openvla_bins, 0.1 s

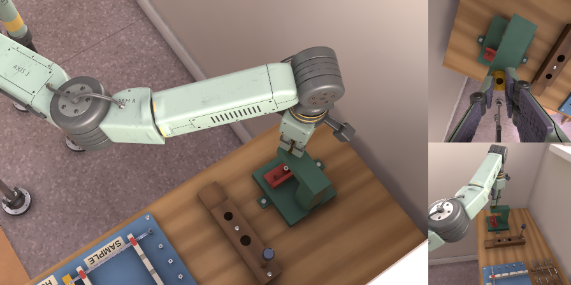R 149 -4 1108, 0 37 93, -52 79 -32, 16. Camera 1218, 0 -38 -93

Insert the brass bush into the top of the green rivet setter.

128 129 132 128 128 128 33
